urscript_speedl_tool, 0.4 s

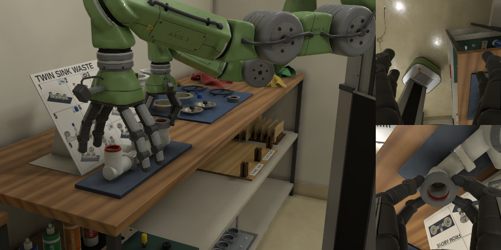R -79 393 1263, 0 100 0, -92 0 -40, 39, tips 19 -28 146, 18 27 146, -18 28 146, -18 -27 146. L -119 280 716, 0 100 0, -82 0 57, 126, tips 18 74 147, 18 -74 147, -18 -74 147, -18 74 147. Base. Camera 492, 0 31 95, 100 0 0

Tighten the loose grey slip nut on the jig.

speedl(in_tool([0.000, 0.000, -0.001, 0.00, 0.00, 0.15]), a=5) # right
rq_move(213) # right
set_thumb([0.000, -0.006, 0.004]) # right
set_index([0.000, 0.010, 0.006]) # right
set_middle([0.000, 0.003, 0.004]) # right
set_ring([0.000, -0.005, 0.003]) # right
speedl(in_tool([0.000, -0.001, 0.000, 0.00, 0.00, 0.00]), a=5) # left
rq_move(0) # left
set_thumb([0.000, 0.000, 0.000]) # left
set_index([0.000, 0.000, 0.000]) # left
set_middle([0.000, 0.000, 0.000]) # left
set_ring([0.000, 0.000, 0.000]) # left
set_base([0.000, 0.000, 0.000])
